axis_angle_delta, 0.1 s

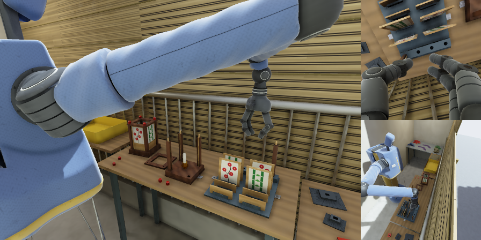R 793 -387 236, -1 1 -100, 14 99 1, 32, tips 0 -28 176, 15 27 178, -15 26 178. Base. Camera -55 -762 595, 67 68 -31, 70 -71 -4

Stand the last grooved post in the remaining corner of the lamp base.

position: 1.5 -3.1 -0.1; rotation: -0.04 0.00 -1.00 9.0; gripper: 3.3; thumb: 0.0 -0.1 0.0; index: 0.0 0.0 0.0; middle: 0.0 0.1 0.0
base: 0.0 0.0 0.0
